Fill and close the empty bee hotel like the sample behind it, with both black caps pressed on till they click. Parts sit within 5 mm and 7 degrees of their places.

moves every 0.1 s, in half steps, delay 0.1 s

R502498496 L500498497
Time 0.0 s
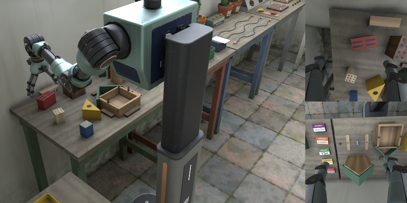C534 R490659642500600500439500421126t500425646i512574647m488574647e551551626 L375703575500600500562500579126t500575645i512426647m488426647e432657519

hold
R500498497
R497498497498502504500
R493496495497504505500
R490496495495506510500
R487496498494506511500
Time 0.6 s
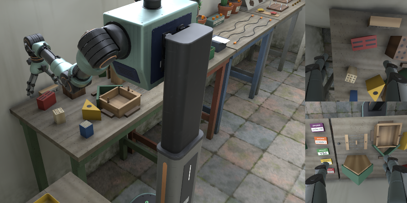C534 R489659642498600499437498422126t500425646i512574647m488574647e551552626 L375703575500600500562500579126t500575645i512426647m488426647e431657519

R485496498492506512500
R482494497492508515500
R478492496490510519500
R475490498487512522500
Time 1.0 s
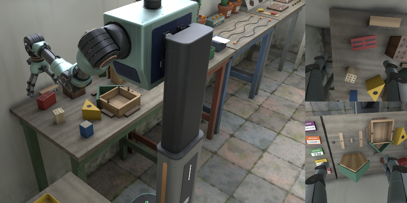C534 R485659642489599493434488426126t500425646i512574647m488574647e555555628 L375703575500600500562500579126t500575645i512426647m488426647e431657519

R473490500486514523500
R470488502487514525500
R466484503485516526500
R466480506484518530500
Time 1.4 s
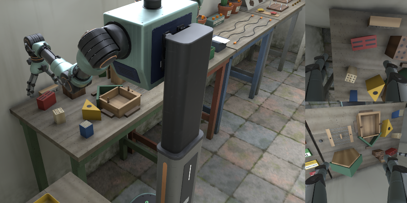C534 R479657642472595486431470434126t500425646i512574647m488574647e562561630 L375703575500600500562500579126t500575645i512426647m488426647e431657519

R464478510482520531500
R465476515481520533500
R466472519481522536500
R467470523481522536500
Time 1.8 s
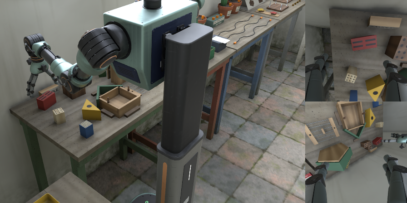C534 R470653645450584479432447449126t500425646i512574647m488574647e568570632 L375703575500600500562500579126t500575645i512426647m488426647e431657519

R468468528479524537500
R471466533479526537500
R475466538478528538500
R478466545476530542500
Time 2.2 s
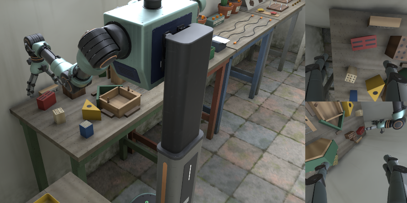C534 R463646651426564479442424470126t500425646i512574647m488574647e575583633 L375703575500600500562500579126t500575645i512426647m488426647e431657519

R485468550475530541500
R492470555473532539500e523594493
R496476559472534541500e521598487
R500484561470536539500e511600485
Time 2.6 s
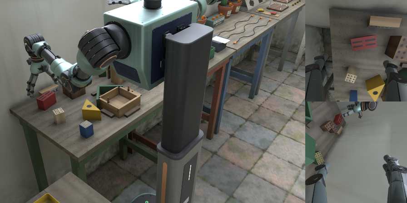C534 R458639663408537488463407497126t500425646i512574647m488574647e581600633 L375703575500600500562500579126t500575645i512426647m488426647e431657519

R506490564468536539500e505598482
R511498565466536537500
R515512566465536536500
R517522562464536534500
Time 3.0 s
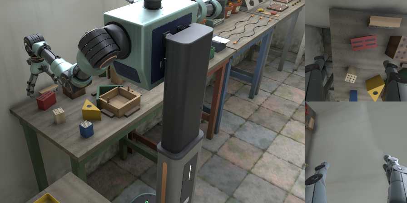C534 R458637678401509508493403525126t500425646i512574647m488574647e582620629 L375703575500600500562500579126t500575645i512426647m488426647e431658519

R517536559461536534500
R517548556458534531500
R514558549454532529500
R510566545447532530500
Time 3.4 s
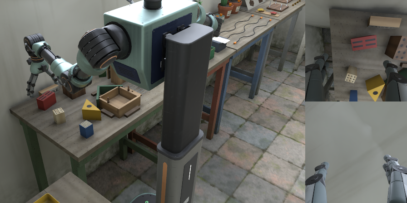C534 R462644692406491533525417549126t500425646i512574647m488574647e578641623 L375703575500600500562500579126t500575645i512426647m488426647e431658519

R503572543437534534500
R491574542425532539500
R475576532415526542500
R458576516411518544500
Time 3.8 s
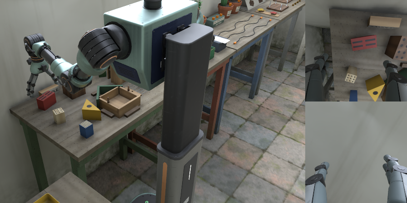C534 R462659703419490558555455570126t500425646i512574647m488574647e568658615 L375703575500600500562500579126t500575645i512426647m488426647e431658519

R438572496409510542500
R418566476406504542500
R402552458407494536500
R397536452409488529500 L502498496
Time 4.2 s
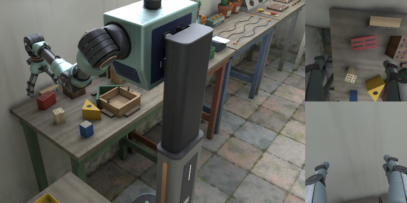C534 R450675704425508565565523572126t500425646i512574647m488574647e551668609 L375703575500600500562500579126t500575645i512426647m488426647e431658519

R412514457422484517500
R437498467437484507500
R458492476448486498500
R474494483457488487500
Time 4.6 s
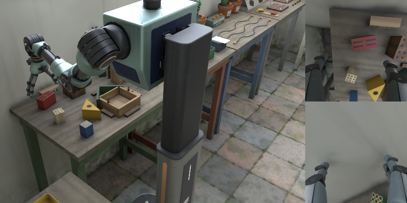C534 R431681696417529547552569550126t500425646i512574647m488574647e536668611 L375703575500600500562500579126t500575645i512426647m488426647e432658519

R485500489466488479500
R493506495474490473500
R496518501481492466500
R502528506487492458500
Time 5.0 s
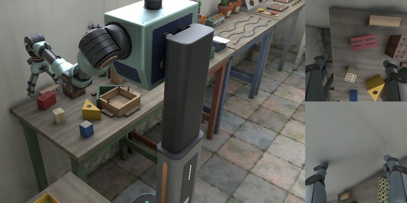C534 R429681693418549529557574536126t500422644i512574647m488574647e529663617 L376702575500600500562500579126t500575645i512426647m488426647e432658519

R508536509492494451500t500506503
R516534512495496449500t500509504
R523532512494496447500t500512505
R529526509493496450500t500512505
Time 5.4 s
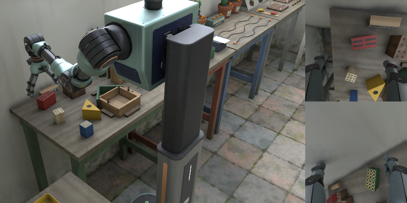C534 R431687693433572520573558537126t500419643i512574647m488574647e521657621 L376702574500600500562500579126t500575645i512426647m488426647e431657519

R534516502493498453500
R540506494493496456500t500501500
R539496490493496461500t500496499
R539492490492496467500t500495498
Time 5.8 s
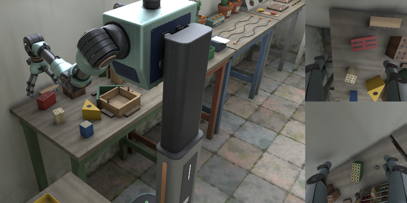C534 R438692694459590513586534538126t500430647i512574647m488574647e511650624 L375703575500600500562500579126t500575645i512426647m488426647e432658519

R535492488492496470500
R532490488493496471500
R528486489493498474500
R525486489493498477500
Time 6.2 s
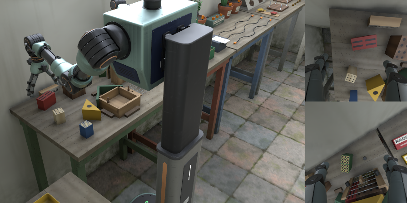C534 R446691692480598507591516539126t500425646i512574647m488574647e506645625 L376703575500600500562500579126t500575645i512426647m488426647e432658519

R524486487493498480500
R521486487494498484500
R518486490495500488500
R513488491496500490500
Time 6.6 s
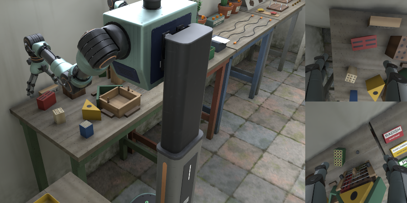C534 R451689690494600502592504540126t500425645i512574647m488574647e503641626 L375703575500600500562500579126t500575645i512426647m488426647e432658519

R510492494
R506494495499500496500
hold
hold
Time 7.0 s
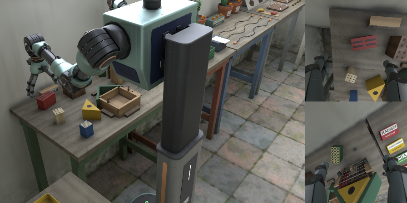C534 R453688690500600500592500540126t500425645i512574647m488574647e502639626 L375703575500600500562500579126t500575645i512426647m488426647e432658519

hold
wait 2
R502494493
R503494492
hold
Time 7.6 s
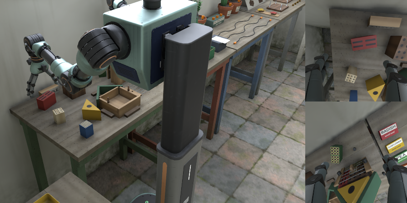C534 R453687689500600500592500540126t500425645i512574647m488574647e502639626 L375703575500600500562500579126t500575645i512426647m488426647e432658519

hold
hold
R498500483500496500500t500506500i500494500m500494500 L501498480503500503500
R495500470500492500500t500512500i500488500m500488500 L504498459507500508500
R493504456500488500500t500512500 L505500432509500511500
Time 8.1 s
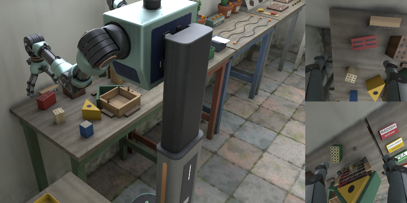C534 R453687689500600500592500540126t500426646i512573647m488573647e502641626 L375703574499600500562500579126t500575645i512426647m488426647e432659519

R493502450500486500500t500510499i500490499m500490499 L507498417512500514500
R493504453500490500500t500507500i500489500m500489500 L512498404512500514500
R495500464t500505500i500489500m500489500 L515498402509500513500
R497500481500498500500t500505500i500488500m500488500 L515498402506500510500
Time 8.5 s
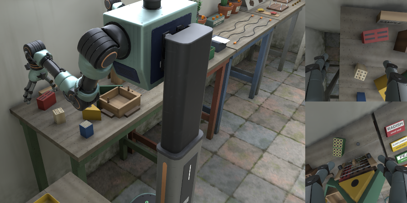C534 R452689680500600500588500548101t500440645i512558647m488558647e503648621 L377703558490599508562499579126t500575645i512426647m488426647e441671506

R499502493t500506500i500489500m500489500 L521498402506500510500
Rt500507500i500488500m500488500 L525496404507500508500
Rt500508500i500488500m500488500 L528496401505500506500
Rt500509500i500495500m500495500 L530496397504500505500
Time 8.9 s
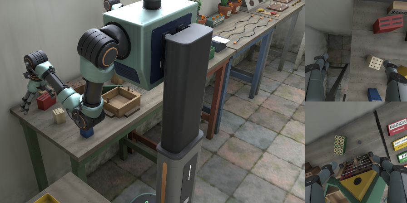C534 R451689678500600500587500549081t500447646i512545647m488545647e504649620 L381702538483598514562500579126t500575645i512426647m488426647e448680486

Rt500509500i500495500m500495500 L531498396503500503500
Rt500509500i500497500m500497500 L531496399
Rt500509500 L529496406500500500500
Rt500506499i500492499m500492499 L524496424
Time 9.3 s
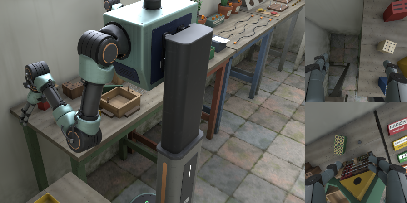C534 R451689677500600500587500549063t500457646i512537647m488537647e504649620 L387702517480597516562500579126t500575645i512426647m488426647e447679455

R502498499t500502500i500499500m500499500 L518498447
Rt500508499i500495499m500495499 L510498472
Rt500501500i500503500m500503500
hold
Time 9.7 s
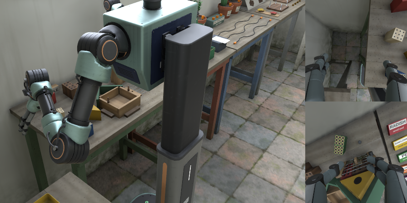C534 R451689677500600500587500549053t500463645i512533646m488533646e503649620 L391701505480597516562500579126t500575645i512426647m488426647e442669432

hold
hold
hold
L502498496
L502496496
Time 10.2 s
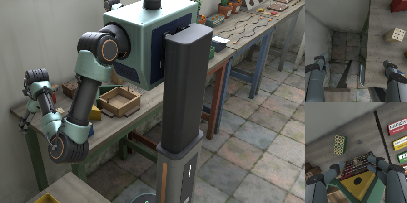C534 R451689677500600500587500549054t500464645i512535646m488535646e503649620 L391701506480597516562500579126t500575645i512426647m488426647e442669432

hold
L503498497
hold
hold
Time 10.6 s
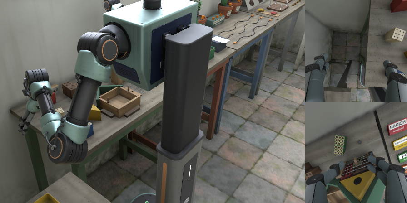C534 R451689677500600500587500549054t500464645i512535646m488535646e503649620 L391701505480597516562500579126t500575645i512426647m488426647e442668431

R503486497
R503476497
R502472499
R502478499
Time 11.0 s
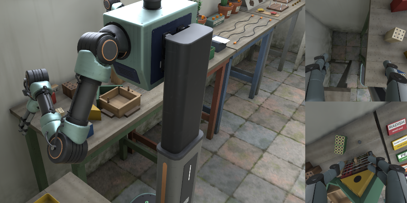C534 R451687677500600500587500549054t500464645i512535646m488535646e503649621 L391701505480597516562500579126t500575645i512426647m488426647e442668431

R502486499
R502492499
hold
hold
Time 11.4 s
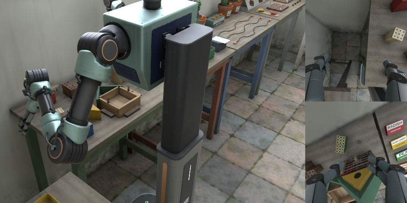C534 R451684677500600500587500549054t500464645i512535646m488535646e503648621 L391701505480597516562500579126t500575645i512426647m488426647e442668431

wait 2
L502498499
R501498502
hold
R503498500
hold
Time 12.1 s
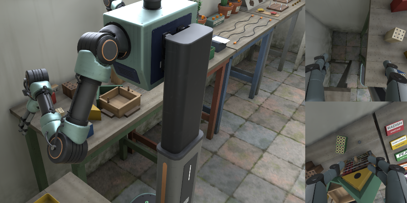C534 R451684678500600500587500549054t500464645i512535646m488535646e503647621 L391701505480597516562500579126t500575645i512426647m488426647e442668431

hold
R502494499e499494498 L502494499e501494502
R502480499e499480498 L502480499e501482502
R502466499e497464500 L502464499e501468502
R503458497e497458500 L502458499e503460503
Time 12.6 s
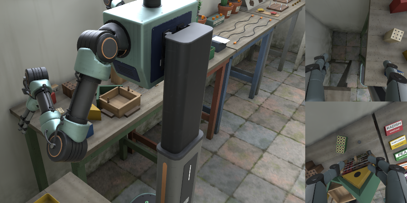C534 R451681678500600500587500549054t500464645i512535646m488535646e503646621 L391698505480597516562500579126t500575645i512426647m488426647e442666431

R503462497e499460498 L503462497e503464503
R503476497e497474500 L503476497e503478503
hold
hold
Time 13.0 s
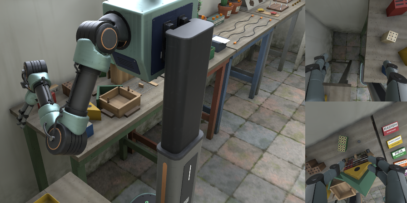C534 R451675677500600500587500549054t500464645i512535646m488535646e503639621 L391692505480597516562500579126t500575645i512426647m488426647e442659431

hold
hold
hold
B498498504
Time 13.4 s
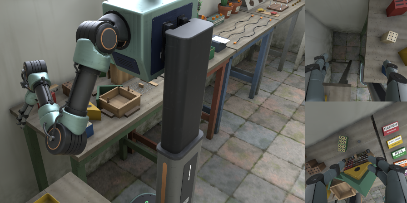C534 R451675678500600500587500549054t500464645i512535646m488535646e503639621 L391692505480597516562500579126t500575645i512426647m488426647e442659431

B493494514
B487487528
B481480542
B475473555
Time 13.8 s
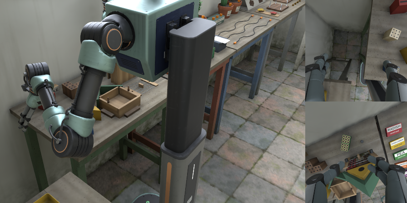C534 R446676674500600500585500553054t500464645i512535646m488535646e502639621 L395693499480597515557500582126t500575645i512426647m488426647e448659428

B471469564
B468465572
B467463575
B466462578
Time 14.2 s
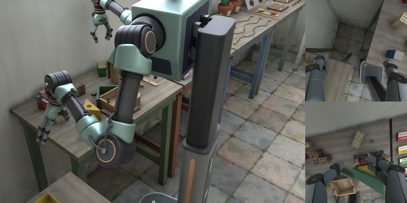C534 R434675662500600500573500568054t500464645i512535646m488535646e499639620 L418692480477597511541500591126t500575645i512426647m488426647e480659421

B468463576
B470466571
B474471561
B477476551
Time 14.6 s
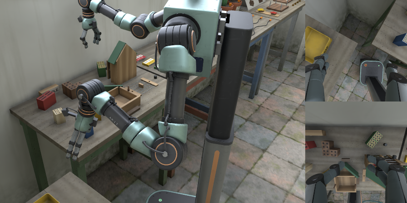C534 R423675645500600500557500582054t500464645i512535646m488535646e494639618 L445692464475597505520500598126t500575645i512426647m488426647e520659420

B482482540
R499498498 B489489526
B495495512
B497497509
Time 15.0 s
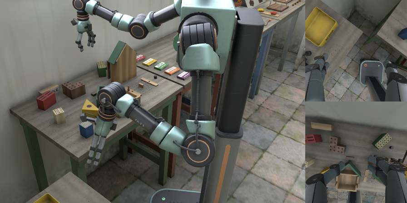C534 R418675637500600500548500588054t500464645i512535646m488535646e492638616 L460692459475597503510500599126t500575645i512426647m488426647e541659423

B495497517
B491494532
B486490547
B483487558
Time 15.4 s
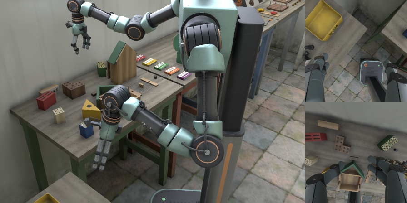C534 R413676628501600500542500591054t500464645i512535646m488535646e490639614 L466693453475597501504500600126t500575645i512426647m488426647e549659424

B480485568
B479484573
B478483575
B478482577
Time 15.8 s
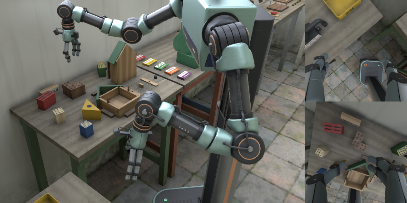C534 R406675603500600500523500597054t500464645i512535646m488535646e483639605 L492692442475597496484500599126t500575645i512426647m488426647e577659428

B479484573
B481485569
B484488558
B486489549
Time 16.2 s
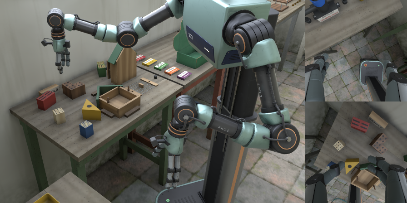C534 R402675575500600500503500600054t500464645i512535646m488535646e477639592 L520692435476597491464500593126t500575645i512426647m488426647e607659439

B490493535
B494496521
hold
hold
